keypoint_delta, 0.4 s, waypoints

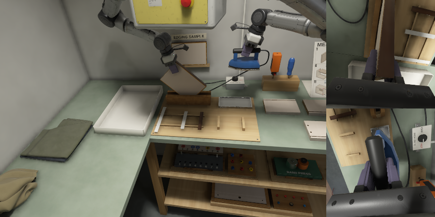R 349 473 1065, -34 94 7, 22 0 98, 25. L -3 562 1144, 29 95 -6, -22 0 -98, 18. Base. Camera 778, -7 58 81, 99 13 0

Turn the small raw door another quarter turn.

R501498500505500525494500476 L545482491434511532427511497 B500500500
